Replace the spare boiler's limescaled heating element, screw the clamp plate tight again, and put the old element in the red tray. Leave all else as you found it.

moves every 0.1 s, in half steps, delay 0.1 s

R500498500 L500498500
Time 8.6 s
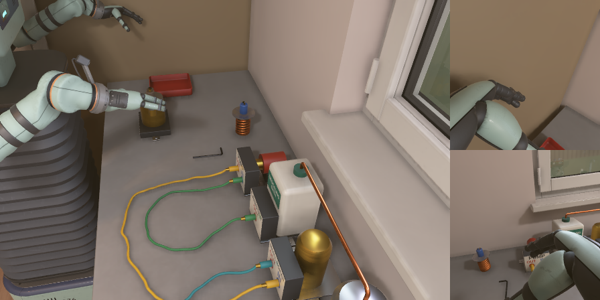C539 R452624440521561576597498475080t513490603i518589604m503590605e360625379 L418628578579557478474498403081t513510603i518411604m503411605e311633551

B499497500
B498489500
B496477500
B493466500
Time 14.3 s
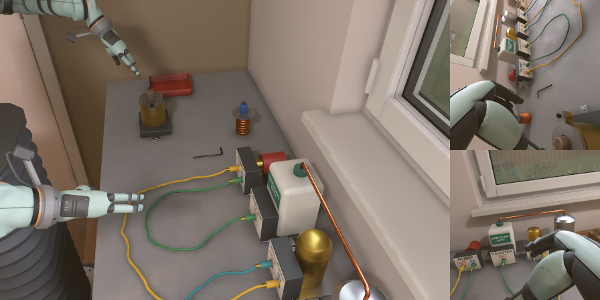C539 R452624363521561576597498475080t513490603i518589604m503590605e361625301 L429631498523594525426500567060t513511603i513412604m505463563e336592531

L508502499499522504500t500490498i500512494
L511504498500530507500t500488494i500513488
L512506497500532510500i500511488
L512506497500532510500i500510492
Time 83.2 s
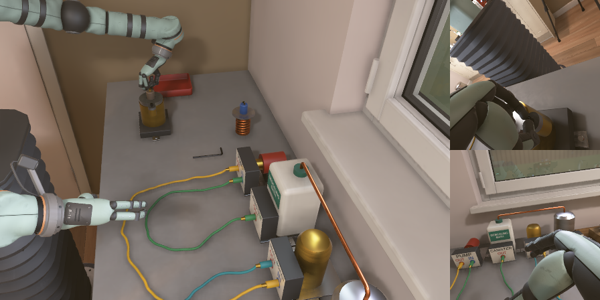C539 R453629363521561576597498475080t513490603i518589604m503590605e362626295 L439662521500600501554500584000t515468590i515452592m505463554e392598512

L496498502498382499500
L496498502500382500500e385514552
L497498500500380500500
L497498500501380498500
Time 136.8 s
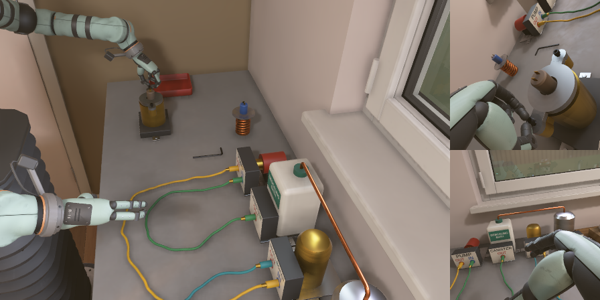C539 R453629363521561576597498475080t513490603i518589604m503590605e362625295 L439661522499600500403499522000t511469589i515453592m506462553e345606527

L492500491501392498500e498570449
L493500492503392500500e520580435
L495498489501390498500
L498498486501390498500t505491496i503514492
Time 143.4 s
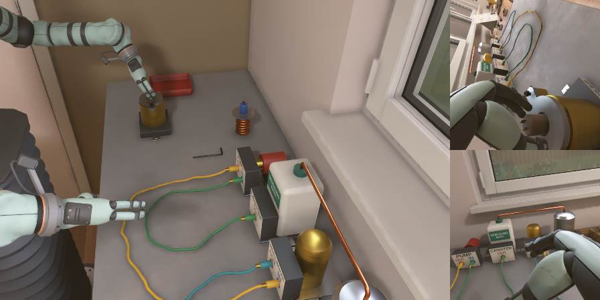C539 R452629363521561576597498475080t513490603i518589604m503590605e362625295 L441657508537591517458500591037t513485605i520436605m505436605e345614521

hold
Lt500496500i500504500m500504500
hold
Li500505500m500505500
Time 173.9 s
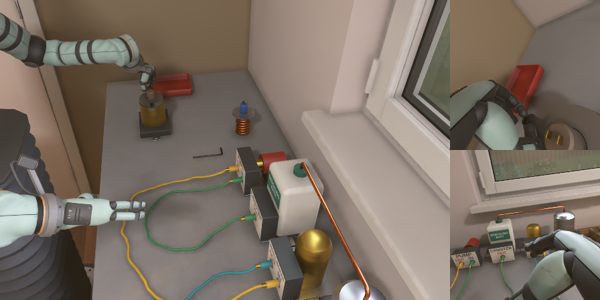C539 R453629362521561576597498475080t513490603i518589604m503590605e362625295 L438661521500600500466500406006t515474590i515448592m506464562e356623511

L497498500498616499500e444406580
L497498500498618499500
L497496500497618500500
L501496498497612500500
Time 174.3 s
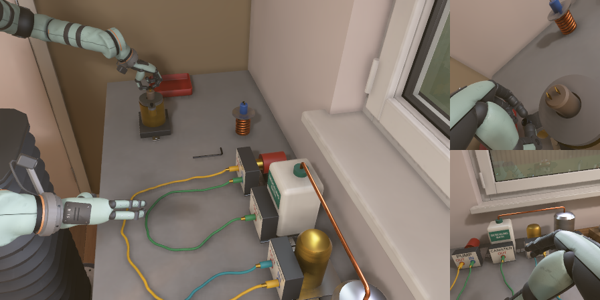C539 R452628363521561576597498475080t513490603i518589604m503590605e362625295 L438662521499600501408499460006t515474590i515448592m506464562e345605527

L503492502497602498500
L502492507498592499500
L502494504498596499500
L502494497497610498500
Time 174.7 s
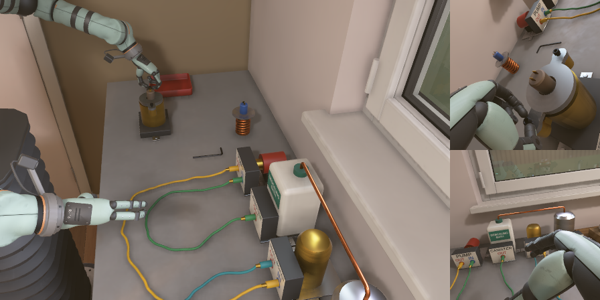C539 R453629363521561576597498475080t513490603i518589604m503590605e362625295 L438662522498600501407498536006t515474590i515448592m506464562e349593532

L502494494497618498500
L500496493498618499500t500501500i500501500
L501494496500588500500t500496500i501505500
L500494497502540501500
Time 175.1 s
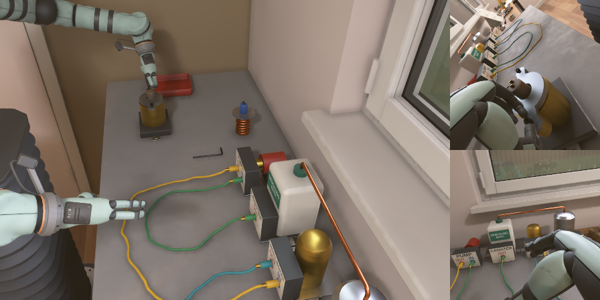C539 R452629363521562576597498475080t513490603i518589604m503590605e362625295 L439662521501600499466501594006t515474590i515448592m506464562e366599526

L497494498502510501500t500496500i500505500
Lt500502500i500505500
Lt501498498i501504497
Lt501491495i502508494m500500498
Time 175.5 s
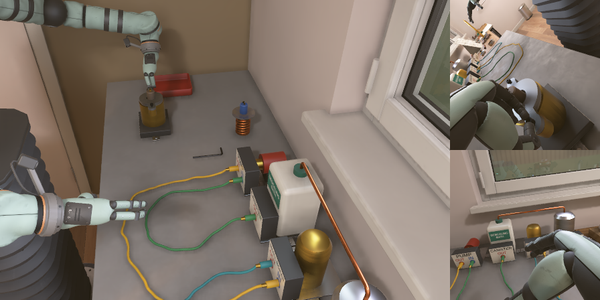C539 R452629363521561576597498475080t513490603i518589604m503590605e362625295 L439661521501600499483501599001t514471591i515452593m506464562e371599525

Lt502486492i503513490m500500497
hold
Lt501490495i502510494m500500497
Lt501494498i501507497
Lm500500497
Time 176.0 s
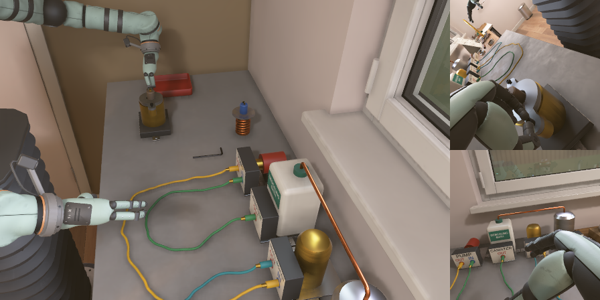C539 R452629363521561576597498475080t513490603i518589604m503590605e362625295 L439661521500600500483500599000t514471590i515453591m506464559e371598525

Lt501492497i502508496
Lt501490495i502510494m500500497
Lt502488494i503512492
Lt502486493i501514491m500500498
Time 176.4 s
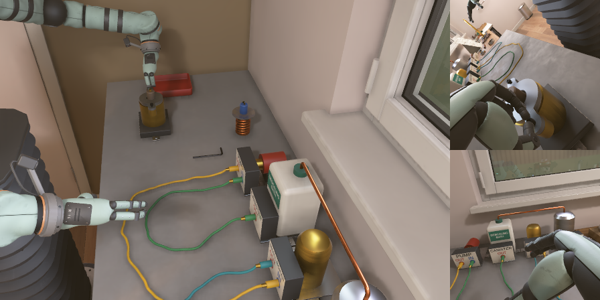C539 R452629363521561576597498475080t513490603i518589604m503590605e362625295 L439661521500600500483500599000t514470590i517453592m506463556e371598525

Lt503485491i502515489m500499498
hold
hold
L497500500500450500500
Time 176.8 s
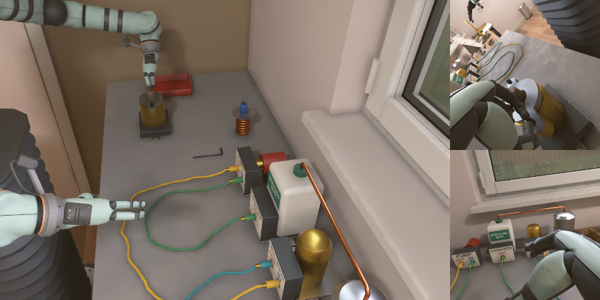C539 R452629363521561576597498475080t513490603i518589604m503590605e362625295 L439661521500600500483500599000t514470590i516453592m506463553e371598525

L496500502502400501500
L493500502500384500500
L494502501501384498500e420466531
L496502499501394498500
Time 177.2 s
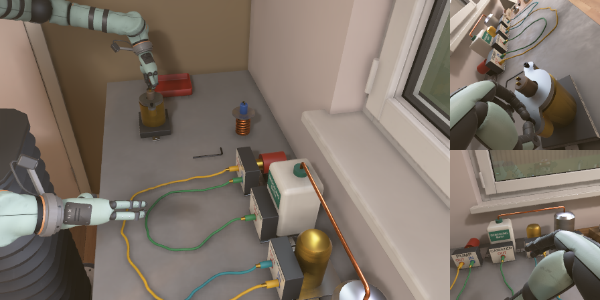C539 R452629363521561576597498475080t513490603i518589604m503590605e362625295 L439661521499600501431499573000t514470590i516453592m506462553e356597530

L495502496500406497500e465474514
L496502492497410498500e463532490
L496502492497402498500e465578470
L496502495500388497500e485594457
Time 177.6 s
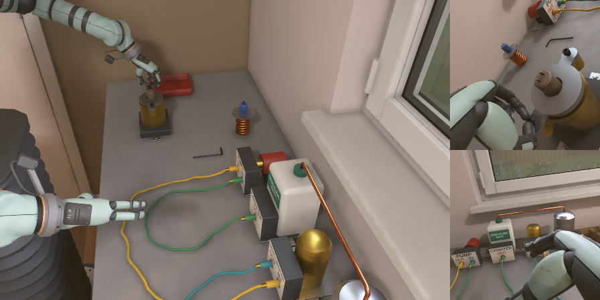C539 R453629363521561576597498475080t513490603i518589604m503590605e362625295 L438661522499600500400499507000t513470590i516453592m506462553e347594532

L496500495501382498500
L498500493501380498500
L499500494503380500500
L500500493503396500500t502490495i501511493
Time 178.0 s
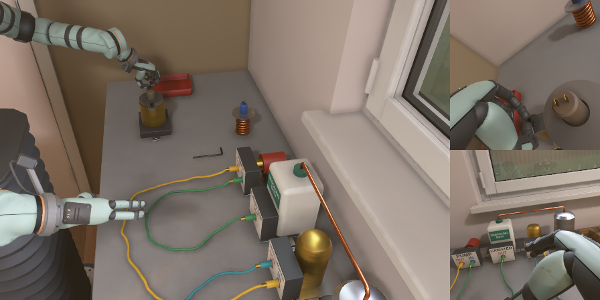C539 R452629363521561576597498475080t513490603i518589604m503590605e362625295 L438661522499600499422499438000t513470589i516453592m506462553e348613522

L500500493503440500500t500498499i500503499
Lt500501500i499499500
Lt501502500i499499500
Lt501503501i500498500
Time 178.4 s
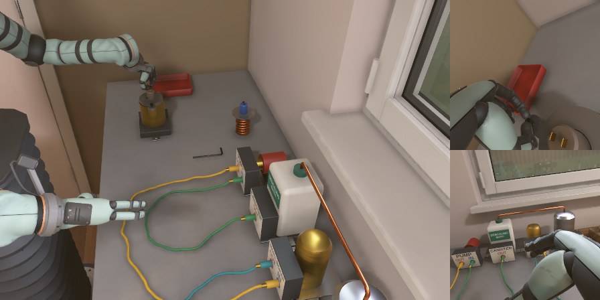C539 R453629363521561576597498475080t513490603i518589604m503590605e362625295 L438661521500600500471500404000t512470589i517452592m506462553e357623511

Lt500504501i499497500
Lt500502500
Li499498500
Lt501500500i499498499m500501504
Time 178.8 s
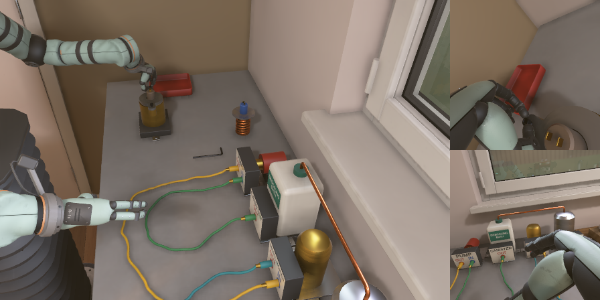C539 R453629362521561576597498475080t513490603i518589604m503590605e362625295 L438661521500600500471500404005t513473590i516449592m506462553e357623510

Lm500500505
Lt502500501m500500506
Lm500500505
Lm499500504
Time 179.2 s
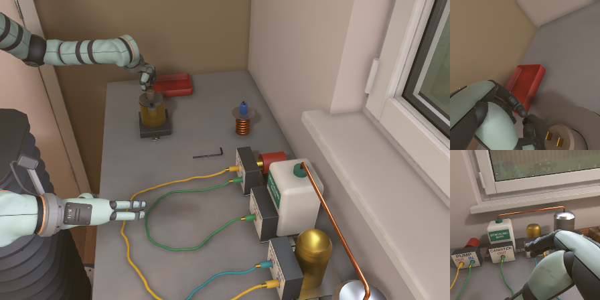C539 R453629363521561576597498475080t513490603i518589604m503590605e362625295 L438661521500600500471500404006t514473590i515447591m506463558e357623510

L497490500t500501500i500499500
L497470500
L498450499500502500500m500500501
L498436496500510500500
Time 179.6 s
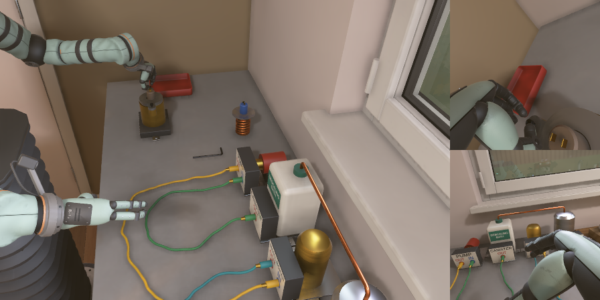C539 R453629363521561576597498475080t513490603i518589604m503590605e362625295 L438659521500600500471500404007t515474590i515446591m505463561e357623510

L499436494500524500500
L500460490500550500500
L501484486500574500500
L502494484500584500500
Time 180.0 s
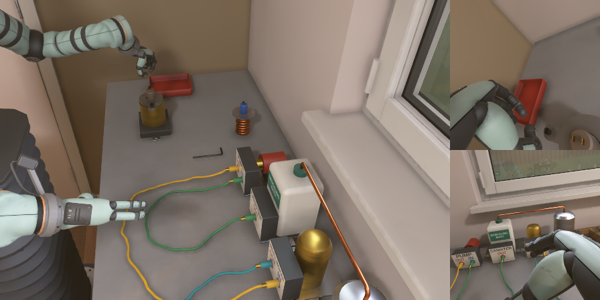C539 R453629362521561576597498475080t513490603i518589604m503590605e362625295 L438648520500600500458500409007t514474590i515446591m505463562e355620515

L502496484497586500500
L500498483497588500500
L501498481501588498500
L501498481508586496500
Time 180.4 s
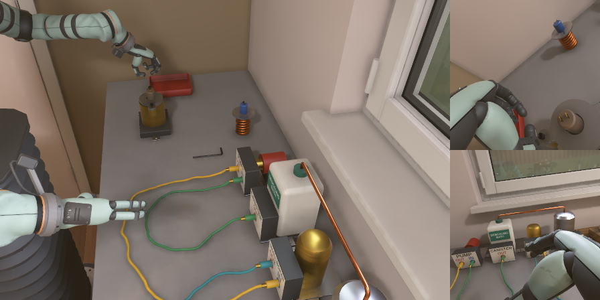C539 R452629363521561576597498475080t513490603i518589604m503590605e362625295 L439647516499600500409500459007t514474590i515446591m505463562e346608525

L502496484513584492500
L500496483518584489500
L499498482523582485500
L499498482525582483500e498482509
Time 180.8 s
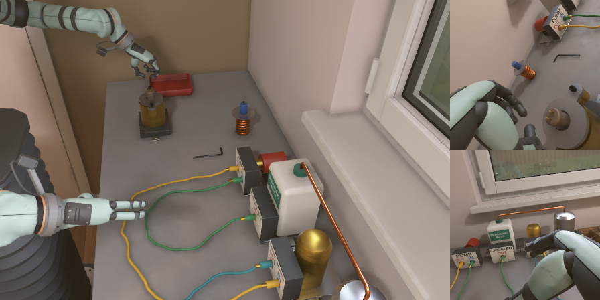C539 R452629363521561576597498475080t513490603i518589604m503590605e362625295 L440647512507599509403505522007t514474590i515446591m505463562e343600530

L497498483525580486500e504488505
L499498484525578486500e509496502
L498498486522570487500
L498498489517554487500
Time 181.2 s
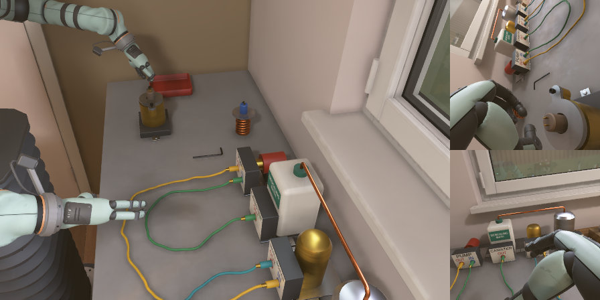C539 R452629363521561576597498475080t513490603i518589604m503590605e362625295 L440647509526595518433504574007t514474590i515446591m505463562e344598531

L499498492512536491500
L498498496507518498500
L498496499
L498496499500500500500
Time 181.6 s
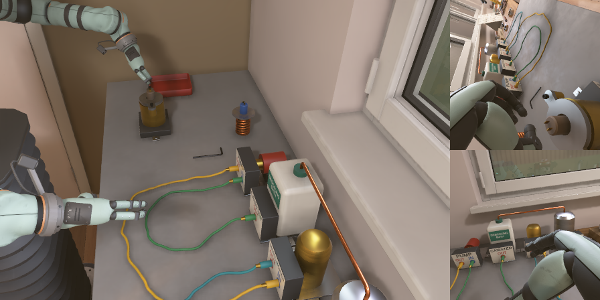C539 R452629363521561576597498475080t513490603i518589604m503590605e362625295 L441647507537591517458500591007t514474590i515446591m505463562e345598531

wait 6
Lt500501501i500500501
Lt500504505i499495507m500500505
Lt500514512i499484513m499496521
Lt500524514i501473512m499475538
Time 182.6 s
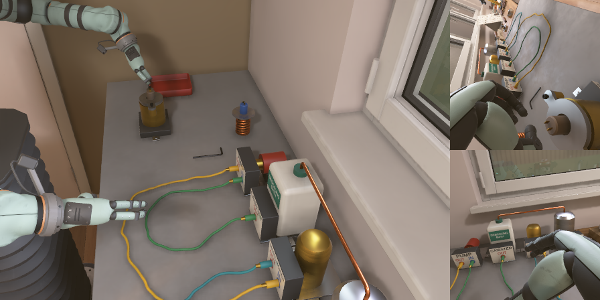C539 R452629363521561576597498475080t513490603i518589604m503590605e362625295 L441647507537591517458500591008t514475591i515446592m505463562e345598531

Lt499529507i504475505m501456535
Lt499522501i504484499m502456520
Li502492498m501469505
Lt499506499i503496499m500485500
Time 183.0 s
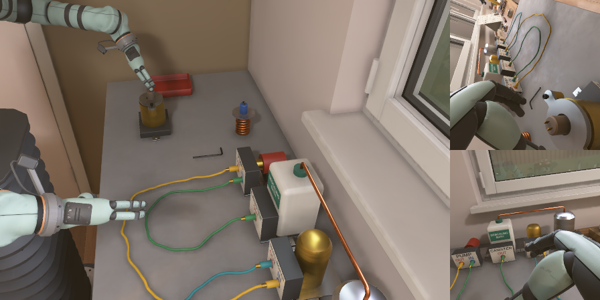C539 R452629363521561576597498475080t513490603i518589604m503590605e362625295 L441647507537591517458500591072t514505604i517415605m505426605e345598531

hold
hold
Lm500499500
L497498498t500496501i500508501m500505500
L498504499t500491501i500513501m500511500
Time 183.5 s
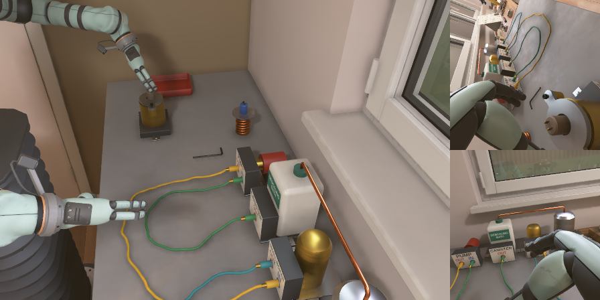C539 R452629363521561576597498475080t513490603i518589604m503590605e362625295 L441647507537591517458500591081t513511603i520411604m505411605e345598531

L497508500t500488501i500514501m500513500
L497508500t500487500i500513500m500513500
L500508500t500488500i500510500m500512500
L500508500t500490500i500505500m500505500
